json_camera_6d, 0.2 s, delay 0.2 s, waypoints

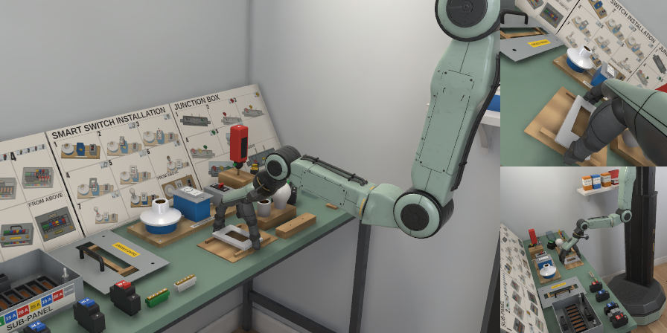R -32 179 1489, -3 93 36, -75 -26 61, 112, tips 19 -8 149, 31 123 150, 8 123 150, -13 48 74. Base. Camera 1518, 2 -94 -35
{"arm": {"position": [-0.032, 0.179, 1.489], "rotation": [-0.665, 0.251, -0.703, -0.746, -0.258, 0.614], "gripper": 0.112, "thumb": [0.019, -0.008, 0.149], "index": [0.031, 0.123, 0.150], "middle": [0.008, 0.123, 0.150], "ring": [-0.013, 0.048, 0.074]}, "base": [0.000, 0.000, 0.000]}

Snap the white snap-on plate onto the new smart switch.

{"arm": {"position": [-0.032, 0.172, 1.487], "rotation": [-0.666, 0.254, -0.701, -0.746, -0.252, 0.617], "gripper": 0.097, "thumb": [0.020, 0.014, 0.152], "index": [0.030, 0.111, 0.153], "middle": [0.008, 0.113, 0.151], "ring": [-0.013, 0.049, 0.069]}, "base": [0.000, 0.000, 0.001]}
